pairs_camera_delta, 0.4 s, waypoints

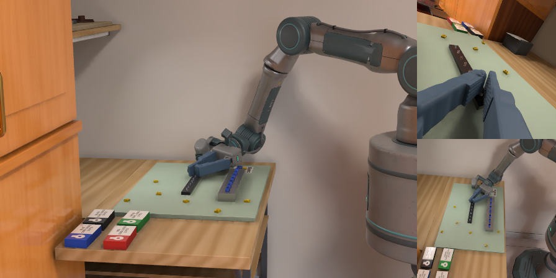R -43 90 1989, -69 37 -63, -72 -21 66, 3. Base. Camera 536, -1 -98 -21

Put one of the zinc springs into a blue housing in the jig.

position x=+0 y=+0 z=+0 rotation rx=-0.1 ry=+0.0 rz=+0.0 grip=-3 | base forward=+0 left=+0 turn_left=+0.0
